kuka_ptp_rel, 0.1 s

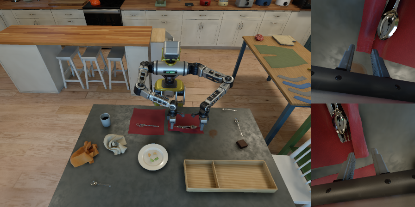R joints 89 6 -105 81 -97 73 -13, 467 32 54, 14 0 -99, 99 1 14, 35. L joints 93 55 -110 103 81 -67 -40, 466 269 56, 15 1 -99, -99 0 -15, 35. Torso joints 352. Base. Camera 1450 -19 1210, -73 -6 -68, -7 100 -1

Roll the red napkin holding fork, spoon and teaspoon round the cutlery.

R: PTP_REL {A1 -0.60, A2 -0.77, A3 0.57, A4 -2.82, A5 1.85, A6 1.01, A7 -2.93}
L: PTP_REL {A1 -0.28, A2 -1.34, A3 0.34, A4 -2.57, A5 2.41, A6 -1.48, A7 -1.88}
